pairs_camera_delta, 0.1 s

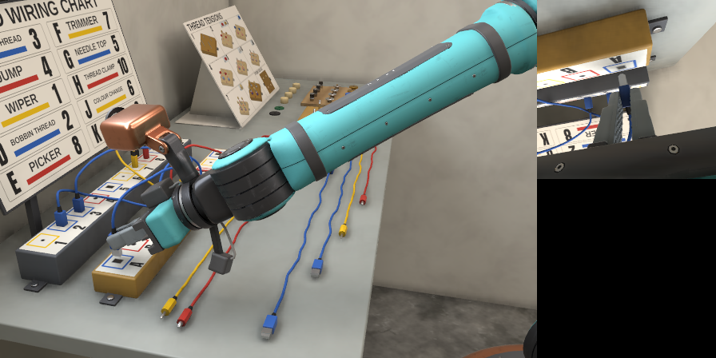R -206 81 742, -84 36 41, -26 40 -88, 11. Base. Camera 455, 0 -91 -41

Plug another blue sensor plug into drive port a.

position x=+0 y=+4 z=+1 grip=-10
